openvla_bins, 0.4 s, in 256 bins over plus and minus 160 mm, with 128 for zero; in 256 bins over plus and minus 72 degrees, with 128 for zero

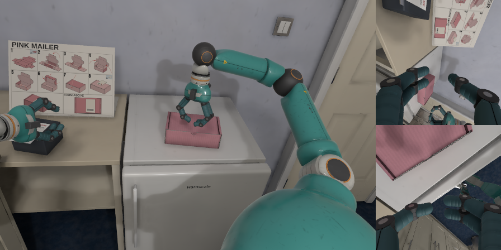R 16 -5 864, -14 88 45, 89 31 -34, 16, tips 0 -17 130, 12 16 130, -12 16 131. L -377 -19 719, 20 -15 97, 1 -99 -16, 33, tips 0 26 146, 12 -24 147, -12 -24 147. Base. Camera 627, 11 -83 -55

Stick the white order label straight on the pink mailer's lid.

128 128 128 128 128 128 33 128 128 128 128 128 128 128 128 128 128 128 128 128 128 128 66 128 128 128 128 128 128 128 128 128 122 124 131
